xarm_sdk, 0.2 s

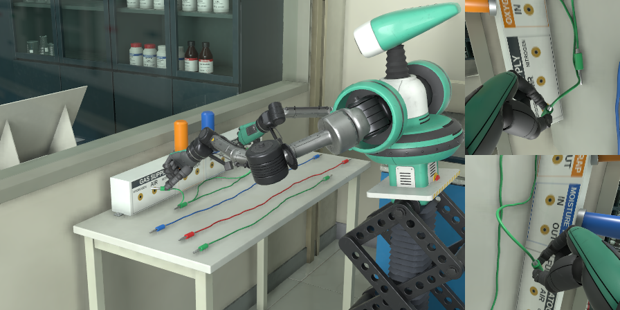R 657 -162 872, 37 -61 -70, 75 64 -16, 1, tips 15 36 124, 16 58 126, 7 45 63, -10 42 56, -22 41 51. L 654 319 871, 38 60 -71, -74 65 16, 1, tips 15 -36 123, 16 -58 124, 7 -45 62, -10 -43 56, -22 -42 51. Base. Camera -616 1866 1574, 53 -80 -29, -83 -55 0
right.set_servo_cartesian([657.2, -162.3, 871.7, -166.8, 44.1, 140.1])
right.set_gripper_position(5)
right.move_thumb(14.9, 35.8, 124.2)
right.move_index(16.3, 58.0, 126.0)
right.move_middle(6.7, 44.7, 63.3)
right.move_ring(-10.2, 41.5, 56.4)
right.move_little(-21.7, 41.1, 51.4)
left.set_servo_cartesian([654.5, 319.3, 871.4, 167.6, 43.7, -139.9])
left.set_gripper_position(6)
left.move_thumb(14.8, -35.7, 123.5)
left.move_index(15.9, -58.2, 124.4)
left.move_middle(6.5, -44.6, 62.4)
left.move_ring(-9.9, -42.6, 55.6)
left.move_little(-21.9, -42.1, 50.6)
base.move(0.0, 0.0, 0.0)

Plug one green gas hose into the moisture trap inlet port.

right.set_servo_cartesian([655.4, -119.1, 874.2, -163.0, 42.9, 156.2])
right.set_gripper_position(0)
right.move_thumb(16.9, 52.6, 118.3)
right.move_index(18.6, 41.4, 120.2)
right.move_middle(6.7, 44.9, 63.2)
right.move_ring(-10.5, 41.8, 55.9)
right.move_little(-21.4, 41.7, 51.1)
left.set_servo_cartesian([652.4, 280.7, 873.9, 163.5, 42.6, -156.2])
left.set_gripper_position(0)
left.move_thumb(16.1, -48.5, 119.3)
left.move_index(17.9, -46.3, 120.3)
left.move_middle(6.5, -44.7, 62.4)
left.move_ring(-10.2, -42.4, 55.7)
left.move_little(-21.5, -42.1, 50.6)
